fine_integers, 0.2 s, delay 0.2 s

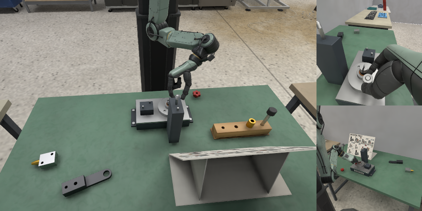R 436 10 115, 52 -10 -85, -18 -98 0, 12, tips 20 35 148, 20 78 150, 8 54 76, -13 52 67. Base. Camera 993 -177 677, -67 12 -73, 15 99 2
43607,974,11496,29599,-2664,8471,1202,1953,3478,14830,2047,7777,14992,846,5404,7568,-1347,5190,6706,0,0,0

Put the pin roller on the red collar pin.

43602,976,11150,29604,-2657,8473,0,2053,4078,14730,2148,7074,14891,846,5407,7561,-1345,5193,6699,0,0,0
